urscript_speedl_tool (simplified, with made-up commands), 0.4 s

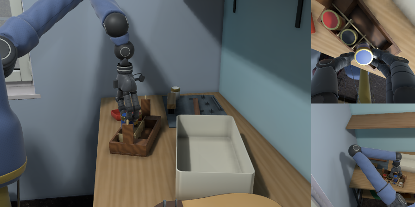R -120 498 1226, 0 100 1, 50 1 -86, 44, tips 0 -34 176, 15 33 178, -15 32 178. Base. Camera 616, 0 34 94, 100 1 0

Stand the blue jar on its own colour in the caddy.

speedl(in_tool([-0.002, -0.001, 0.035, -0.03, -0.03, 0.00]), a=5)
rq_move(207)
set_thumb([0.000, 0.000, 0.000])
set_index([0.000, 0.000, 0.000])
set_middle([0.000, 0.000, 0.000])
set_base([0.000, 0.000, 0.000])
